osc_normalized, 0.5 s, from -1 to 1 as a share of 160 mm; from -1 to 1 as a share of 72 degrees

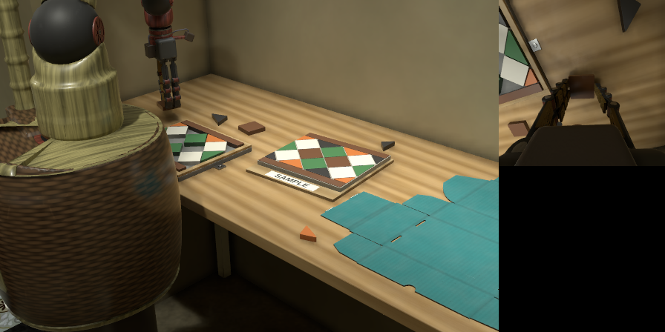R 420 500 62, 1 0 -100, 7 100 0, 54. Base. Camera -281 -1201 709, 44 79 -43, 86 -51 -5

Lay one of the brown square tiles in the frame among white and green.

[-0.239, -0.611, 0.124, 0.005, 0.002, -0.141, 0.33, 0.000, 0.000, 0.000]
